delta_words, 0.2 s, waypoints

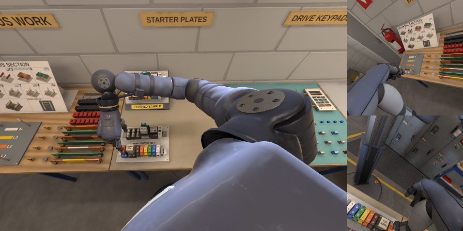R -192 495 209, 1 100 0, 0 0 -100, 41, tips 15 8 124, 15 85 125, 6 44 74, -10 40 66, -22 39 60. L -567 297 1, 0 100 0, 70 0 -72, 96, tips 15 12 123, 21 -106 124, 4 -106 125, -13 -107 122, -28 -104 102. Base. Head -44 57. Camera 727, 0 84 54, 100 0 0

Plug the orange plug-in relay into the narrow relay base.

done
